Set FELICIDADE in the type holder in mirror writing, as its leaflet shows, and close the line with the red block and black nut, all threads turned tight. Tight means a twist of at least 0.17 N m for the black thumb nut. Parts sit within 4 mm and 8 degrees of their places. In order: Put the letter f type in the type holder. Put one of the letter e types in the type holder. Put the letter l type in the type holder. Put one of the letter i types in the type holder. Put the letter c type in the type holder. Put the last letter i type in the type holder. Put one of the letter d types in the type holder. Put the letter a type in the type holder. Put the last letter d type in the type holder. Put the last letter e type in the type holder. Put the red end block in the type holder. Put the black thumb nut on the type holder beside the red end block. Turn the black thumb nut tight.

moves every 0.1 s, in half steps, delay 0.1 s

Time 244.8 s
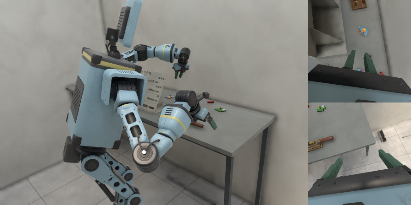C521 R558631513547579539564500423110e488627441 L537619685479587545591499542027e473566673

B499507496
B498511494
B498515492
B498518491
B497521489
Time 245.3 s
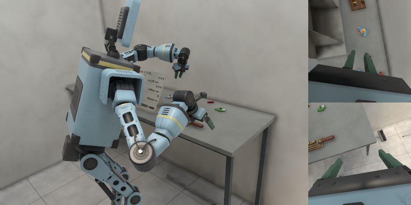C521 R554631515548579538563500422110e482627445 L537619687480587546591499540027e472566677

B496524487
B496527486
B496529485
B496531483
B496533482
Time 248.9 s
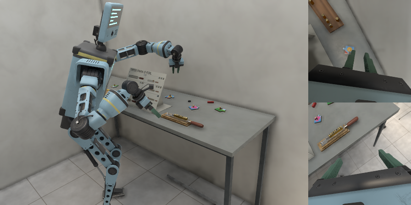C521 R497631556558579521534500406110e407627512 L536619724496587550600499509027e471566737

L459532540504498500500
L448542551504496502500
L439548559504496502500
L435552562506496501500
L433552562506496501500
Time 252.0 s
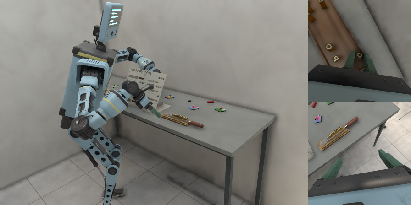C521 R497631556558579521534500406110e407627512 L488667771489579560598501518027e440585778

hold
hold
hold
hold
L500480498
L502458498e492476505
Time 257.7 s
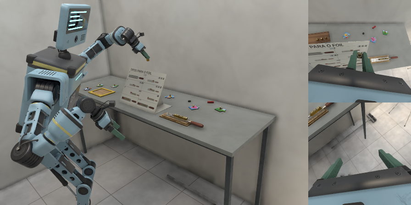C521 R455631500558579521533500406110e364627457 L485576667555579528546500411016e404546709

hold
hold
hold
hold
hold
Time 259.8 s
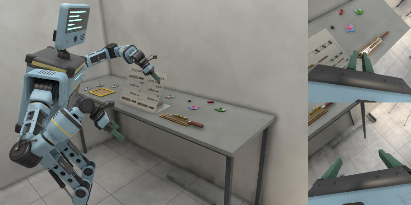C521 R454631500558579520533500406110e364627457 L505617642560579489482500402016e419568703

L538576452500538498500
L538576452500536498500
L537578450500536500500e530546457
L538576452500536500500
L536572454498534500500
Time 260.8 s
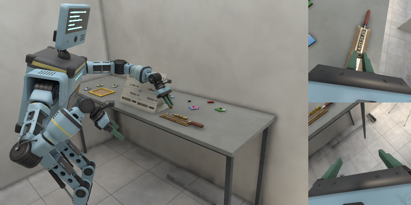C521 R454631500558579520533500406110e364627457 L522653621545579458432500427016e432595680

L505536493
L502522498
hold
hold
hold
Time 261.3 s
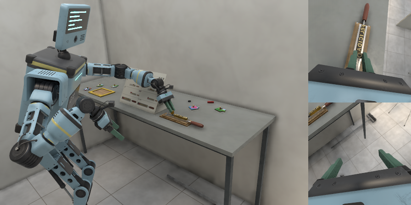C521 R454631500558579520533500406110e364627457 L523659619544579457429500429016e432598678

hold
hold
L502498502
hold
L500498500
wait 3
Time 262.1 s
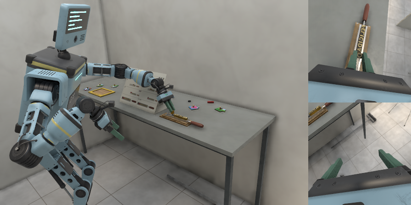C521 R454631500558579520533500406110e364627457 L523659620544579457429500429016e432598678

L502504500
L506508497498502500500
L506510497
L506510497
L504510498
L502510496
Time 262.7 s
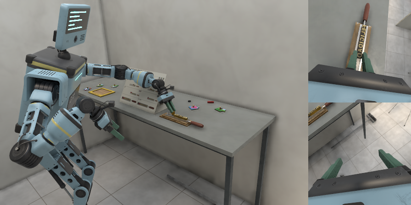C521 R454631500558579520533500406110e364627457 L524661619543579456429500430016e432600675

L504510498
L502510498
L502510498
L500510500
L500508500
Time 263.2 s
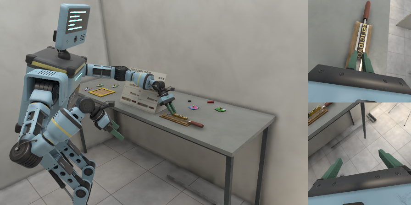C521 R454631500558579520533500406110e364627457 L525664619543579456429500430016e432602673

hold
hold
L500500500500500500511
hold
hold
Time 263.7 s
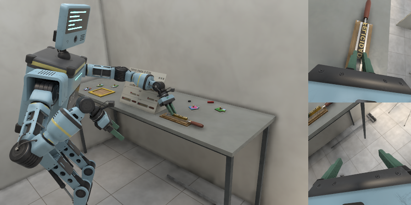C521 R454631500558579520533500406110e364627457 L525665619543579456429500430025e432602673

hold
hold
L500488500
L500470500
L500456500
L500456500
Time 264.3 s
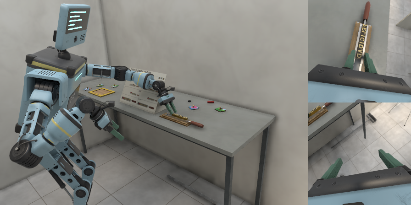C521 R454631500558579520533500406110e364627457 L525660619543579456429500430027e432599675

L500470500
L500486500
L500498500
hold
hold
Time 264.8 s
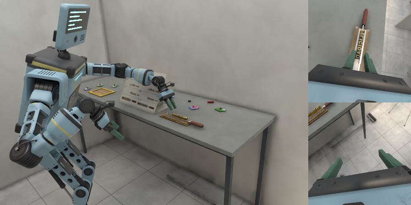C521 R454631500558579520533500406110e364627457 L525655619543579456429500430027e433597676

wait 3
L500502498
hold
L500500500
hold
hold
Le498512500
Le496524498
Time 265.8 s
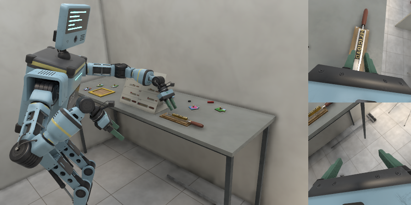C521 R454631500558579520533500406110e364627457 L525655618543579456429500430027e432598676

Le496530496
Le496530496
L500500500e495532494
Le493532493
Le493530491
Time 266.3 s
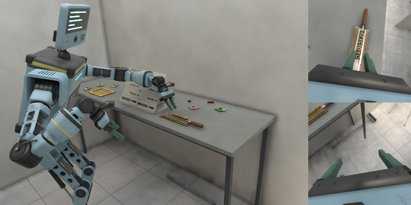C521 R454631500558579520533500406110e364627457 L525655618543579456429500430027e431606675

Le495530488
Le495528486
L500500500e494528484
L502500502e494528482
Le494528478
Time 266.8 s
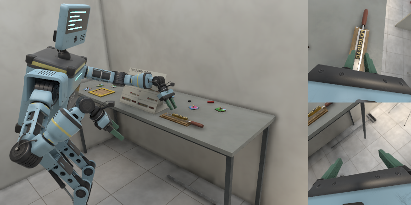C521 R454631500558579520533500406110e364627457 L525655618543579456429499430027e429614671

Le494522482
L500498500
hold
hold
hold
L486486505
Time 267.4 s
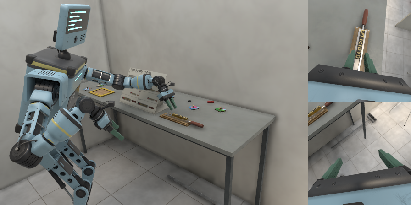C521 R454631500558579520533500406110e364627457 L525655618543579456429500430027e428616669

L473470513500498500500
L456450520
L442434526500498500500
L432422529
L428420529500498500500
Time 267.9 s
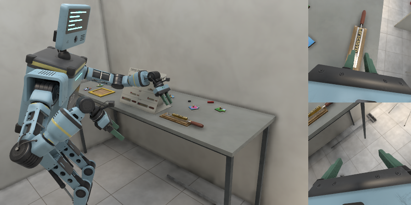C521 R454631500558579520533500406110e364627457 L514643623544579457430500429027e423618684

L428418529
L428418529500498502500e479488548
L430418529
L430420527
L428418529500498500500
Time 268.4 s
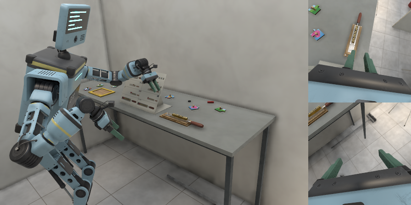C521 R454631500558579520533500406110e364627457 L495621631545579458431500427027e417614698

L429420531
L429420533500498500500
L429422537498496502500
L428426541498496502500
L428428547500496500500
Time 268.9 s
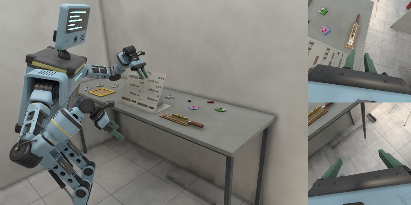C521 R454631500558579520533500406110e364627457 L476600640546578459434500425027e412606709

L429432553500494500500
L429434557500492500500e455450555
L430440563500492500500e443448560
L430444571498490500500
L433454577498488500500e421460556
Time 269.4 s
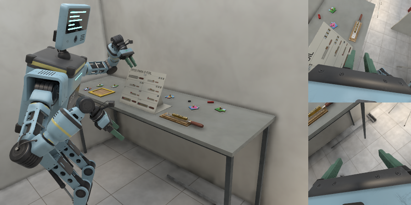C521 R454631500558579520533500406110e364627457 L457583655550578462439500420027e399595723

L437460580500488500500e401456560
L440468586500486500500e395466552
L444474590498486498500
L454486583498486500500
L463492572500488500500
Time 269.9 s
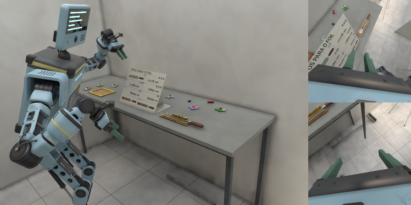C521 R454631500558579521533500406110e364628457 L441574678556577468450500413027e370586736

L468496565500488500500
L474500561500490500500e351414498
L475502559500490500500e368418485
L476504561500488498500
L477512573500488498500
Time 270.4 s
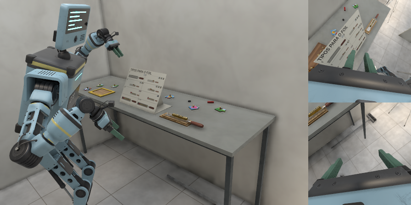C521 R454631500558579520533500406110e364627457 L433574695559577474460500409027e337569734

L472518589500486498500
L471528599500484498500
L476536601500484498500
L483546598500486500500
L489554595500488500500
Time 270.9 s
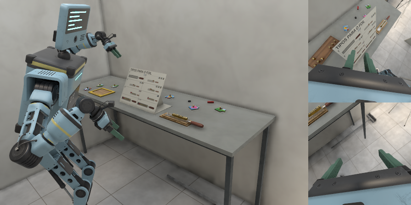C521 R454631500558579520533500406110e364627457 L427581720563575482472500404027e318565728

L495562591500488500500
L498568587500490498500
L504572580500492498500
L507576578500492500500
L513582573500494500500
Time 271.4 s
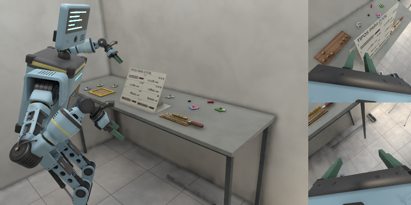C521 R454631500558579520533500406110e364627457 L426599744565574487481500402027e317568728

L517586569500496500500
L518588565500496500500e534526519
L520590560502496500500e536530519
L522590560502496500500
L522590560500496500500
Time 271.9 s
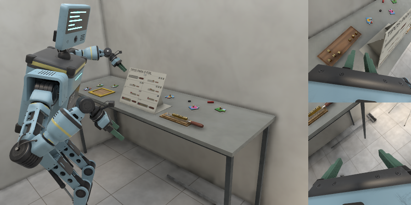C521 R454631500558579520533500406110e364627457 L430623761566575490485500401027e327575733

L522590560
L522590560500498498500
L521586554500496498500
L519578548
L514570539
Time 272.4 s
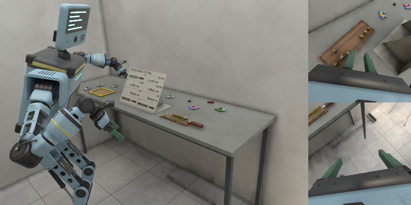C521 R454631501558579520533500406110e364627457 L436647777566574491487499401027e343582737

L511562533
L508554523500498500500
L507548515
L503534508
hold
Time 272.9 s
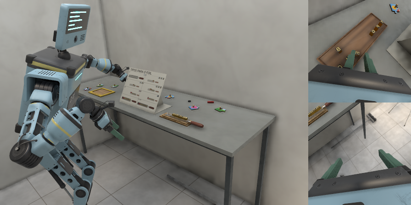C521 R454631500558579520533500406110e364627457 L438662784566574492488500401027e355588737

L498502502502498500500
hold
L500500500500500500500
hold
hold
L506502499
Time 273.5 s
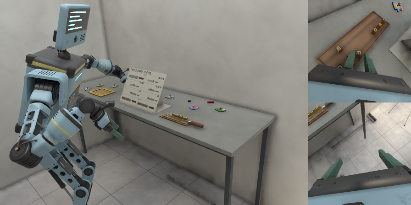C521 R454631500558579520533500406110e364627457 L438662784566574492488500401027e354588737

L516508500
L518512500
L514516499
L506516501
L504518500
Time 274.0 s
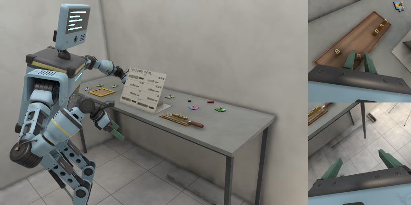C521 R454631500558579520533500406110e364627457 L441666784566574492488500401027e359590737

L500512500
L500506500
hold
L500500500500500500481
hold
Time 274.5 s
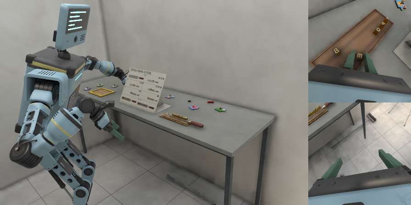C521 R454631500558579520533500406110e364627457 L441667784566574492488500401023e360591737

hold
hold
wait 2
L519490488498502496500
L538476476497506492500
L561460462495508486500
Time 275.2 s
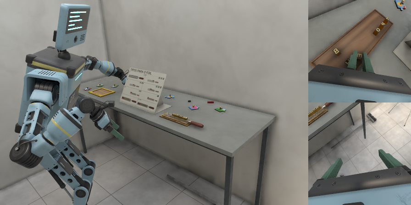C521 R454631501558579520533500406110e364627457 L444666783568573491487499401016e361591737

L574448455494510482500
L577442448494512482500
L575436447494512482500
L571434447496512482500
L567430447496512482500e518486498
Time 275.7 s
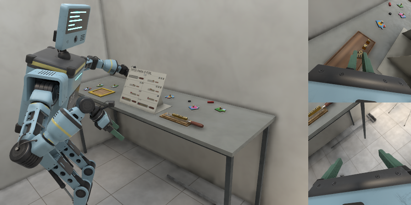C521 R454631500558579520533500406110e364627457 L463651770576562480477497403016e365590736

L563428448496512480500
L561426446496512482500
L557426444496514482500
L553420443496514482500
L549418443498512482500
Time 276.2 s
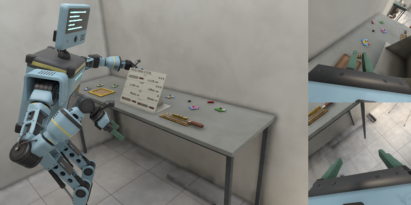C521 R454631500558579520533500406110e364627457 L480632755582547469465499406016e369587736

L547416443498512482500
L541416444498514482500
L537416442498514482500
L533414443500512484500
L528410441500512484500
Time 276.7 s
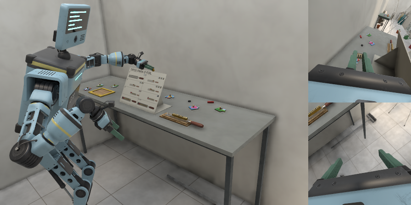C521 R454631500558579520533500406110e364627457 L491609740585534459455504411016e374585735

L525408441500514482500
L520412440500514482500e516482496
L516410440500512482500
L512408441500512482500
L506410441500512484500
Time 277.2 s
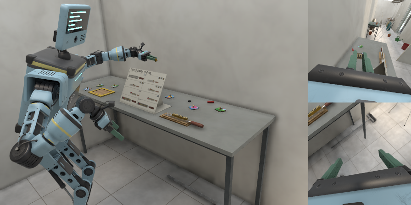C521 R454631500558579520533500406110e364627457 L498585724584520449446513417016e377580734

L504410439502514484500
L500408440502514482500
L496410438502512482500
L490410439502512484500e508476495
L486412439504512484500
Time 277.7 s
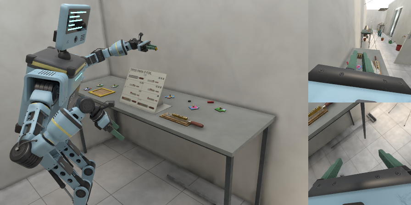C521 R454631500558579520533500406110e364627457 L498561707579509440439524424016e381576732

L482412439504512482500
L482416437504512482500
L478414436504510482500
L474414436504510484500
L470416437504510484500
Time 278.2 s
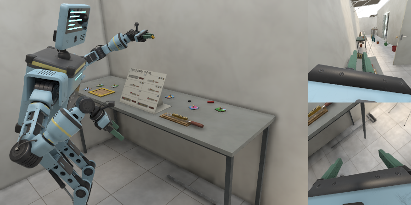C521 R454631500558579520533500406110e364627457 L493537691573499432437537432016e383570731

L468418435504510484500e505474491
L465424433504510484500e507472491
L463426431504510484500e511468489
L465428429504510484500
L468434423505508485500
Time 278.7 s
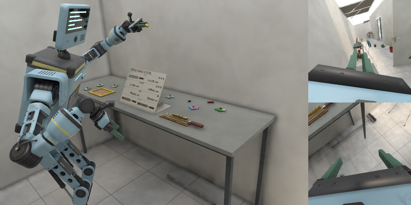C521 R454631500558579520533500406110e364627457 L484516673566491425437549439016e386563728

L484450415505506491500
L503470409504504498500
L532506415503502508500
L555538428502498516500
L567560445500496522500
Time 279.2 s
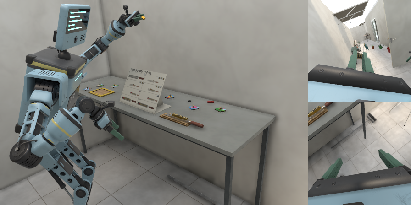C521 R454631500558579520533500406110e364627457 L485509650562494422436552444016e395555721

L568572457500494522500e534488473
L565578464500494522500e528490475
L561582466502494522500e532492473
L557588470504494524500e534498473
L556590473504494524500
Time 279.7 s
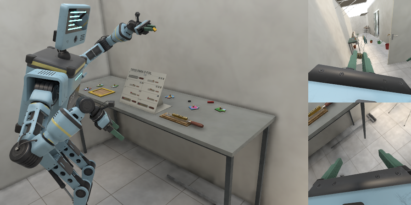C521 R454631500558579520533500406110e364627457 L503529639566508425429539441016e404553713

L552594475504494522500
L546594478504492522500
L542596478504492522500
L538598478504494522500
L536602478506494522500
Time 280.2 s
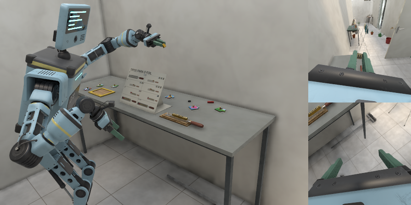C521 R454631500558579520533500406110e364627457 L515555633567524430426526438016e412556706

L533602483506494522500
L526604481506494522500e527508469
L523606484508494519500
L519604484508494519500
L515608487508494521500
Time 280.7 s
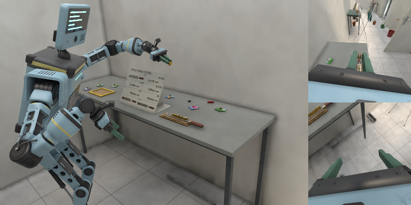C521 R454631500558579520533500406110e364627457 L523583628564541435425515436016e420560698

L511608487508494521500
L507600489508494517500
L503562492505496512500
L502522498
hold
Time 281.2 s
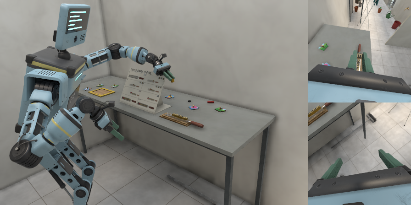C521 R455631500558579520533500406110e364627457 L525606625560554440426508433016e425564693

hold
L500544496505498508500
L497590492507496515500
L495614490510496519500
L493608493510496519500e521524466
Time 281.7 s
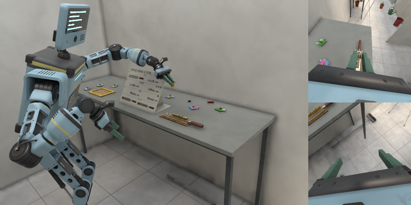C521 R454631500558579520533500406110e364627457 L525618624556560443427505432016e428568689

L487606493512496519500
L485602495512496517500
L486588497509496513500
L488564499507496509500
L492546499503498506500
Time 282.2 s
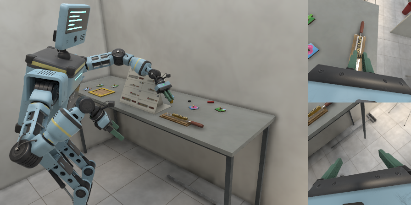C521 R454631500558579520533500406110e364627457 L521644623548573451429500430016e432574681

L498540500
L500544500
L500546500
L500542498
L500536498
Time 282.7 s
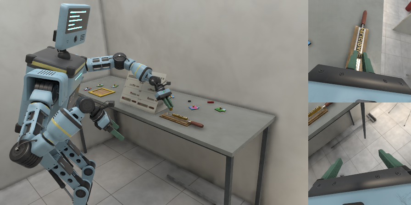C521 R454631500558579520533500406110e364627457 L521656623547574452429499429016e433583680

L500520500
hold
L500500502
hold
hold
